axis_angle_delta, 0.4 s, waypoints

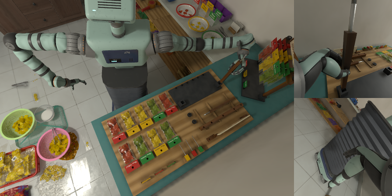R 63 -378 712, 1 0 -100, -50 87 -1, 81, tips 13 -10 103, 18 89 104, 3 90 105. L 166 687 986, 31 -67 -67, -91 -41 -1, 14, tips 12 -26 104, 18 -51 105, 4 -52 105. Base. Camera 655 73 1749, -40 7 -91, 8 100 4

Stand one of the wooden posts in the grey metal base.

right position: 0.1 0.0 0.0
left position: 0.2 -0.1 -0.9; rotation: -0.09 0.72 0.69 2.0; gripper: 0.0; thumb: 0.2 -1.2 -0.4; index: -0.1 0.7 -0.2; middle: 0.0 0.3 -0.1
base: 0.0 0.0 0.0
